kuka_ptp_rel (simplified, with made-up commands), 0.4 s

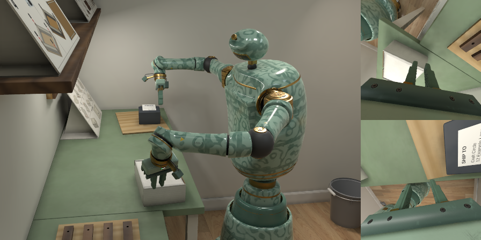R joints 96 94 -83 97 146 -106 -136, 395 -488 155, 4 37 -93, -11 -92 -37, 47. L joints 93 58 -82 79 138 -98 -25, 558 336 123, 1 -40 -92, 96 25 -10, 19. Torso joints 260. Base. Camera 763 1489 766, -22 -92 -33, -97 23 2

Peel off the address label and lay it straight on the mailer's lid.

R: PTP_REL {A1 0.11, A2 0.18, A3 0.15, A4 0.59, A5 -0.06, A6 -0.05, A7 0.48}
L: PTP_REL {A1 -0.11, A2 0.27, A3 0.08, A4 0.05, A5 0.09, A6 0.04, A7 -0.28}
SET_base({forward 25.9, left -95.8, turn_left 0.00})
